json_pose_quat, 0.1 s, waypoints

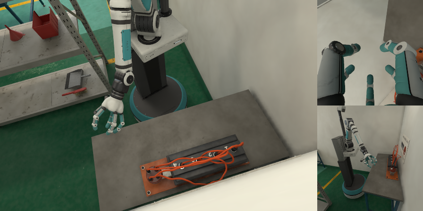R 451 -465 1065, 46 -77 -45, 85 52 -2, 82, tips 0 -49 147, 47 -15 147, 28 40 146, -29 40 147, -47 -16 147. Base. Camera 853 -335 1828, -42 16 -89, 52 85 -9
{"arm": {"position": [0.451, -0.465, 1.065], "rotation": [0.453, 0.411, 0.746, -0.265], "gripper": 0.082, "thumb": [0.000, -0.049, 0.147], "index": [0.047, -0.015, 0.147], "middle": [0.028, 0.040, 0.146], "ring": [-0.029, 0.040, 0.147], "little": [-0.047, -0.016, 0.147]}, "base": [0.000, 0.000, 0.000]}

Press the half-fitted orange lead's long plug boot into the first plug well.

{"arm": {"position": [0.451, -0.463, 1.065], "rotation": [0.454, 0.405, 0.748, -0.264]}}
